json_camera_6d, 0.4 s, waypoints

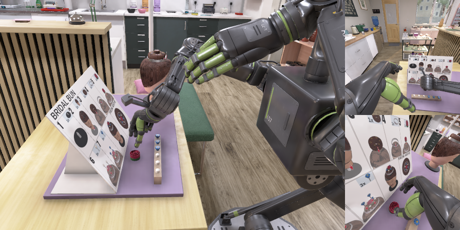R -127 80 814, -32 88 36, -31 -46 83, 49, tips 15 15 125, 24 79 125, 6 79 125, -10 40 66, -22 39 59. L 84 -98 499, -36 45 82, 90 -8 43, 96, tips 15 12 123, 21 -106 124, 4 -106 125, -13 -107 122, -28 -104 102. Base. Camera 1285, 3 -88 -47
{"right": {"position": [-0.127, 0.080, 0.814], "rotation": [-0.897, -0.151, -0.416, -0.310, -0.458, 0.833], "gripper": 0.049, "thumb": [0.015, 0.015, 0.125], "index": [0.024, 0.079, 0.125], "middle": [0.006, 0.079, 0.125], "ring": [-0.010, 0.040, 0.066], "little": [-0.022, 0.039, 0.059]}, "left": {"position": [0.084, -0.098, 0.499], "rotation": [-0.260, -0.890, 0.375, 0.898, -0.080, 0.433], "gripper": 0.096, "thumb": [0.015, 0.012, 0.123], "index": [0.021, -0.106, 0.124], "middle": [0.004, -0.106, 0.125], "ring": [-0.013, -0.107, 0.122], "little": [-0.028, -0.104, 0.102]}, "base": [0.000, 0.000, 0.000]}

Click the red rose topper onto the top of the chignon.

{"right": {"position": [-0.126, 0.100, 0.806], "rotation": [-0.895, -0.166, -0.414, -0.301, -0.459, 0.836], "gripper": 0.049, "thumb": [0.015, 0.016, 0.125], "index": [0.024, 0.078, 0.125], "middle": [0.006, 0.079, 0.125], "ring": [-0.010, 0.040, 0.066], "little": [-0.021, 0.039, 0.059]}, "left": {"position": [0.084, -0.098, 0.499], "rotation": [-0.259, -0.890, 0.376, 0.898, -0.078, 0.433], "gripper": 0.096, "thumb": [0.015, 0.012, 0.123], "index": [0.021, -0.106, 0.124], "middle": [0.004, -0.106, 0.125], "ring": [-0.013, -0.107, 0.122], "little": [-0.028, -0.104, 0.102]}, "base": [0.000, 0.000, 0.000]}
